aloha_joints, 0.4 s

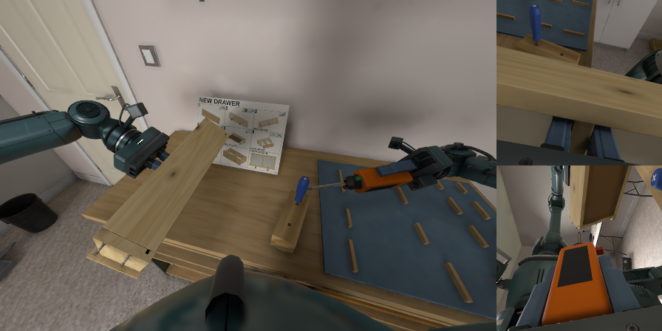R joints 77 87 -95 96 -3 88 -36, 345 -302 287, -14 99 -2, 32 2 -95, 42. L joints 94 57 -96 102 147 -67 -80, 404 120 271, -28 -79 -55, -94 35 -2, 14. Torso joints 466. Base. Head -5 42. Camera 114 -7 550, 74 -7 -67, -9 -100 0
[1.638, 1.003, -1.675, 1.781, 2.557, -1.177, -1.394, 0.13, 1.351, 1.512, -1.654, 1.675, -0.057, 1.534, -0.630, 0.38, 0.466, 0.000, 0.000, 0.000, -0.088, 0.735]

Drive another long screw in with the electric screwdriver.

[1.724, 1.095, -1.734, 1.895, 2.491, -0.926, -1.165, 0.00, 1.356, 1.517, -1.649, 1.681, -0.054, 1.535, -0.621, 0.29, 0.463, 0.000, 0.000, 0.000, -0.090, 0.735]
